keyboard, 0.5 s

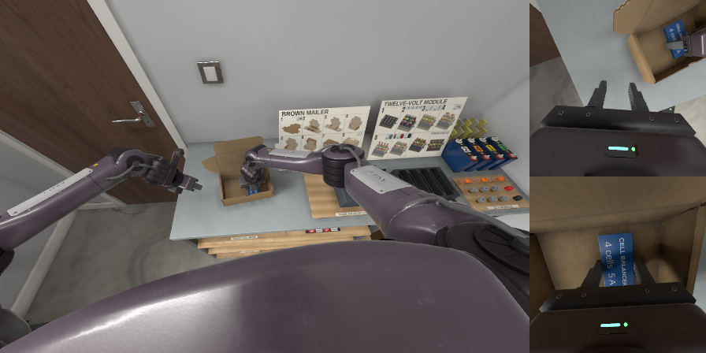R -58 761 416, -4 98 21, 98 0 21, 54. L -285 628 345, 15 94 29, 94 -4 -34, 40. Base. Head -12 58. Camera 779, 0 85 53, 100 0 0

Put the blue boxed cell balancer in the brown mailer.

R> z15
